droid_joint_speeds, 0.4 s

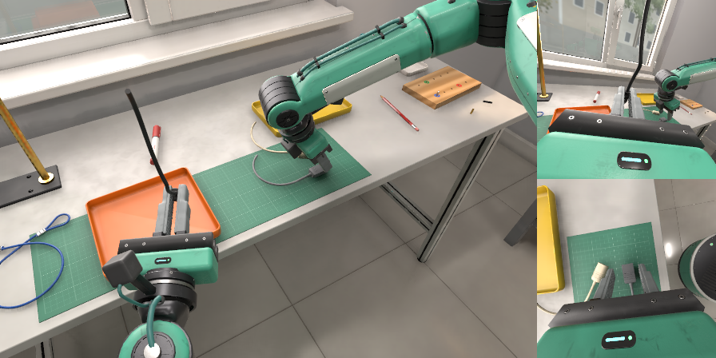R joints -28 102 6 105 84 -93 -19, 379 -626 44, -38 -31 -87, -62 78 0, 44. L joints 67 0 -79 82 -31 -1 -81, 577 -335 217, 21 -97 12, -98 -21 5, 9. Torso joints 557. Camera 403 -27 588, 10 -69 -72, -99 -14 -1

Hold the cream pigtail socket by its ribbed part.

[-0.22, 0.14, 0.19, -0.40, 0.39, -0.04, 0.18, 0.60, 0.03, -0.02, -0.03, -0.01, 0.33, -0.19, 0.33, 1.00, 0.000]
